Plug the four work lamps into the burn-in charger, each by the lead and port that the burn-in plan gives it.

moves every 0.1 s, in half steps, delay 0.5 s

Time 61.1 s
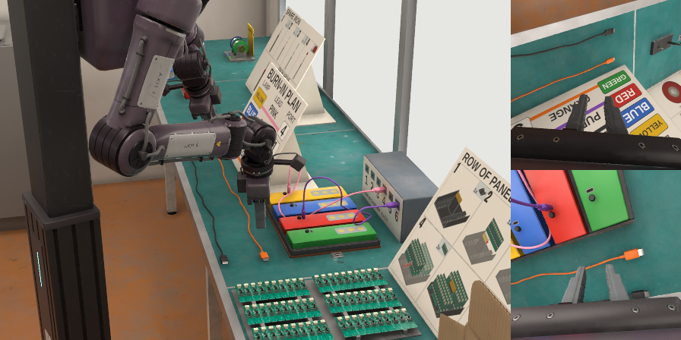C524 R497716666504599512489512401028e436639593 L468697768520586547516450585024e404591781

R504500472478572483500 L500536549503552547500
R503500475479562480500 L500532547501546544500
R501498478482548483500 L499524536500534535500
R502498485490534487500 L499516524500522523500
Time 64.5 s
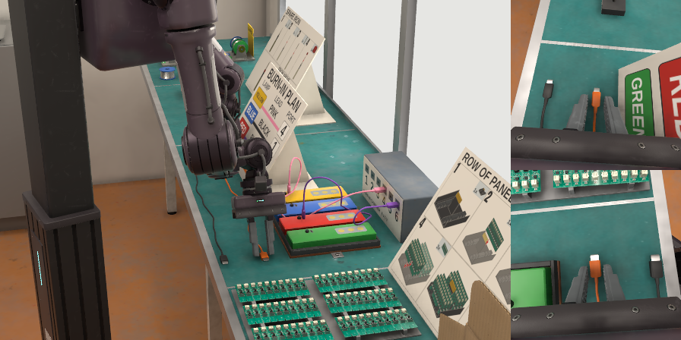C524 R498728653509590458402500479016e473645605 L468728795489582556598500520016e438606769

R508478505500486500500 L500480465494490490500
R509466506502480499500 L500466451490486483500
R510456505502474499500 L503458440486482478500
R511450507500470500500 L505458439485480476500
R512450509498468501500 L506464440484478474500
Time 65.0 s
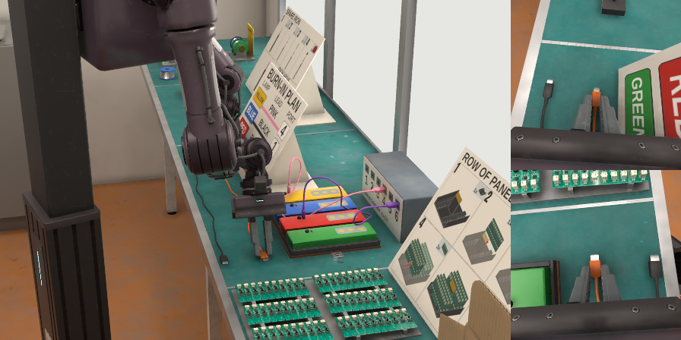C524 R498728653509590458402500479014e473645605 L468728794488583555598500521011e438606769

R515448509498468501500 L511470449484478474500
R513448510501468502500 L515476456484480474500
R513448510501468502500 L517480459484480474500
R515450512500468500500 L516484462484478474500
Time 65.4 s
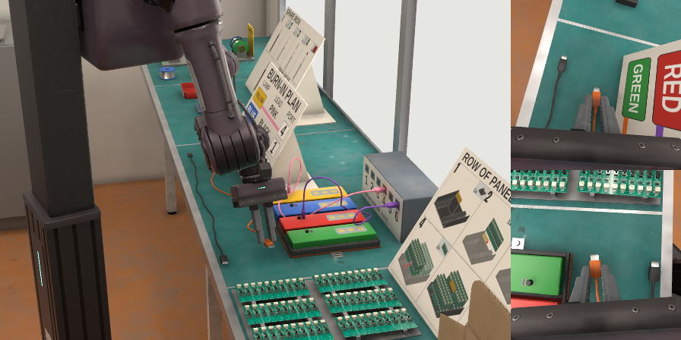C524 R500722655516591461407501464014e482643601 L468722785493588548595490531011e431600774

R518454515500470500500 L519484465484480474500
R523458519500470500500 L519484465484480474500
R529462524500468500500 L520484464482480474500
R534468528500466500500 L520484464482480474500
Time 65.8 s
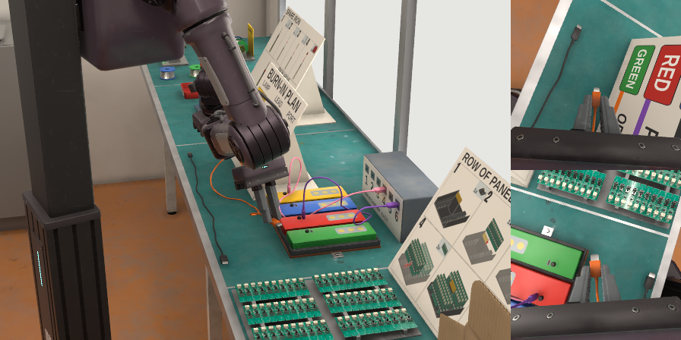C524 R504709658525591467420500440014e495638597 L471715772506593535583476550011e422596778

R539472533500468500500 L519482465484478474500
R543476535502468499500 L519482465484478474500
R547480539502468499500 L520484467484480474500
R551484544502468499500 L520482467484480474500
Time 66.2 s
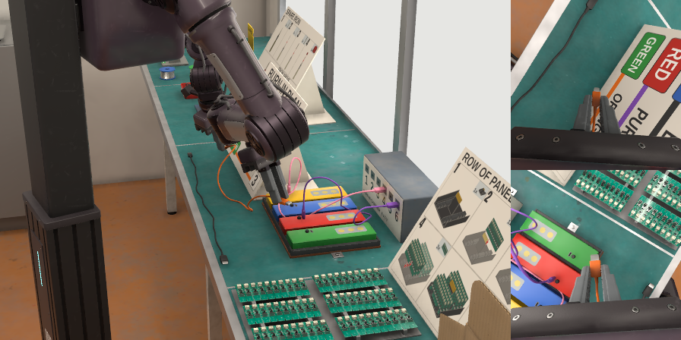C524 R509699662533591474437500422014e503633595 L475711765519595525568469566011e415594780

R555488548500468500500 L519482465484480474500
R558490549501468497500 L520480467486478473500
R556492550502468499500 L520480467484478474500
R556492550502468499500 L518482468484480474500
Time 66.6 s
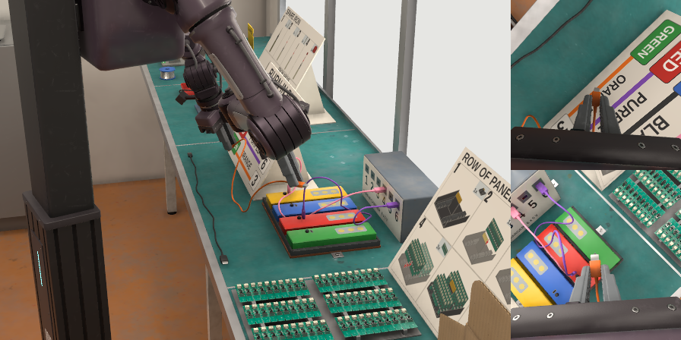C524 R518693670538591483459500409014e504632595 L480708757534592517549467580011e408593780

R558490549502468499500 L518480468485480472500
R558492549502466499500 L518480468485480472500e504516495
R558508549500468500500 L520480467484480474500
R556526545502472499500 L522480468484478474500
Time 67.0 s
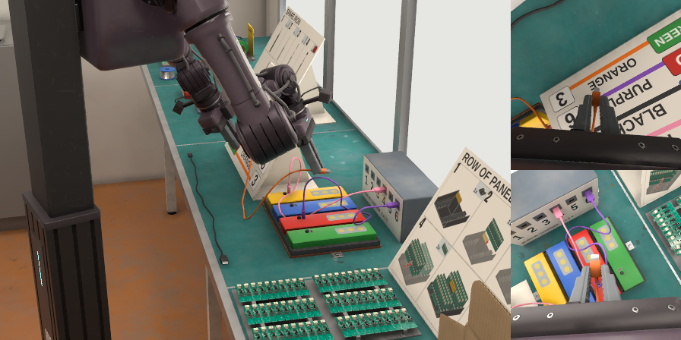C524 R531691681542591493483500401014e498636599 L484704750549586514529469591011e404594780

R540552531502482499500 L520480467484478474500
R522570517502490499500 L516480469484480474500
R515566509 L514480470485480476500
R512552504 L514482473488482477500
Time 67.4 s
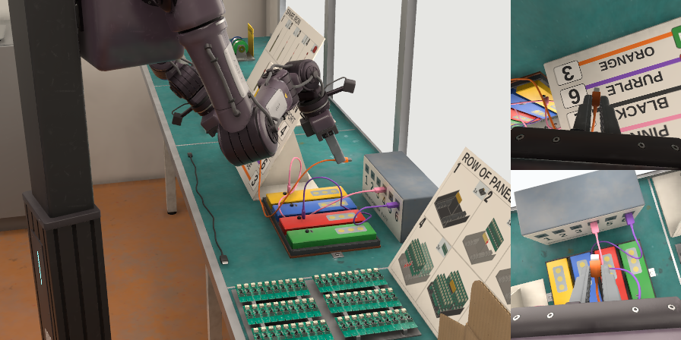C524 R544690692542591503508500400014e490641606 L488700744564576512508478597011e402597779

R518532503 L511486479491486482500
R523514503 L508490486493490488500
R515504502
hold
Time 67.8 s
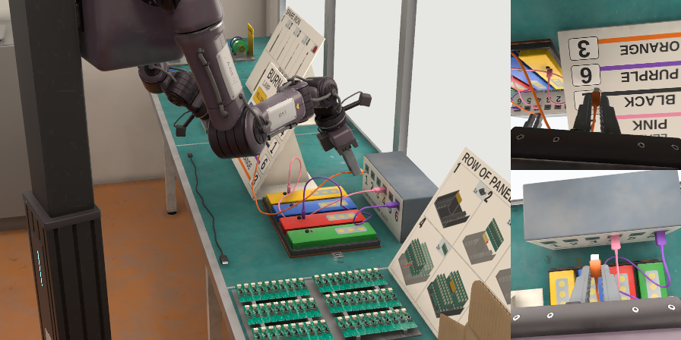C524 R552702699541591509520500402014e485643616 L493696737575565514489491599011e404603776

hold
L498498497
hold
hold
